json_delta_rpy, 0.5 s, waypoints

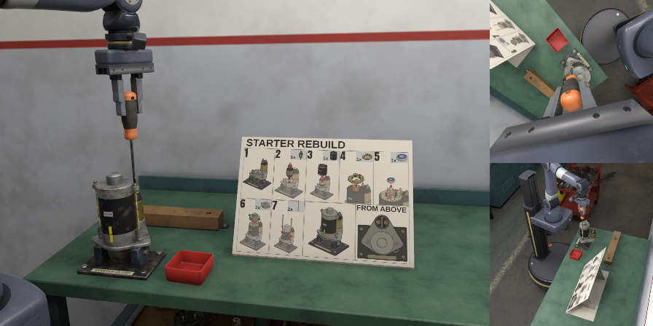R 419 -102 371, 0 1 -100, -97 25 1, 31. Camera -300 -674 495, 88 38 -27, 39 -92 -2

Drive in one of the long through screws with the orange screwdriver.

{"arm": {"position": {"x": -3.6, "y": 2.1, "z": -3.2}, "rotation": {"roll": -0.7, "pitch": 0.0, "yaw": -68.6}, "grip": 0.21}}
